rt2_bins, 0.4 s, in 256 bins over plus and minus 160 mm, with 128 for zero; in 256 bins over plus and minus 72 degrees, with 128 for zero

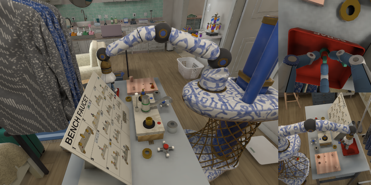R 678 7 50, -1 0 -100, 12 99 0, 24, tips 0 -20 146, 17 10 145, -17 9 145. Base. Camera 446 729 536, 6 -83 -56, -100 -4 -4

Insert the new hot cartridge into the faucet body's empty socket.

0 108 120 155 128 128 122 204 128 127 129 128 128 128 128 128 128 128 128 128
